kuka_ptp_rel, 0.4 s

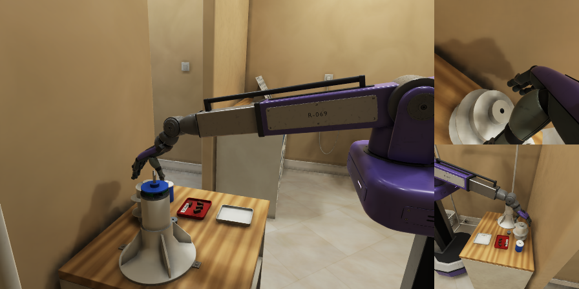R joints 7 78 170 6 -41 -10, 793 -62 163, 0 0 -100, 100 0 0, 93, tips 15 -10 122, 21 103 119, 4 105 123, -13 106 119, -28 101 98. Torso joints 700. Camera 304 723 584, 27 -91 -30, -96 -29 2

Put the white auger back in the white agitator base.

PTP_REL {A1 0.07, A2 -2.41, A3 5.3, A4 0.39, A5 2.38, A6 -0.53}
